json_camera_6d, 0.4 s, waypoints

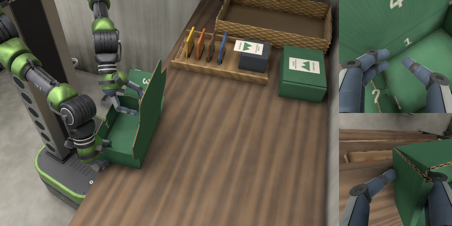R -203 150 1008, 24 41 88, 17 -91 38, 5, tips 0 -7 144, 12 16 146, -12 15 147. L -106 -19 1047, 66 71 25, -69 70 -16, 22, tips 0 20 145, 12 -19 147, -12 -19 146. Base. Camera 1687, 0 -67 -74
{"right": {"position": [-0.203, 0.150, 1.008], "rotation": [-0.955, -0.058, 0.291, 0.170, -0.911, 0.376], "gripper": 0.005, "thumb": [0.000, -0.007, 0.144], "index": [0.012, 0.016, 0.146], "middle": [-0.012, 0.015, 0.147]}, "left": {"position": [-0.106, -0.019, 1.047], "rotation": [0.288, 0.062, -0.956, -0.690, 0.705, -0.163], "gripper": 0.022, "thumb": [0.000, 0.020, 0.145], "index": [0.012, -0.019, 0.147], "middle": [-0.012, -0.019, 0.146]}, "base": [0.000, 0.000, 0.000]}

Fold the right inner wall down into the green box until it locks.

{"right": {"position": [-0.203, 0.150, 1.008], "rotation": [-0.955, -0.058, 0.292, 0.170, -0.912, 0.374], "gripper": 0.000, "thumb": [0.000, -0.004, 0.143], "index": [0.012, 0.010, 0.143], "middle": [-0.012, 0.006, 0.143]}, "left": {"position": [-0.116, 0.014, 1.010], "rotation": [-0.261, 0.178, -0.949, -0.733, 0.602, 0.315], "gripper": 0.022, "thumb": [0.000, 0.020, 0.145], "index": [0.012, -0.020, 0.147], "middle": [-0.012, -0.019, 0.146]}, "base": [0.000, 0.000, 0.000]}
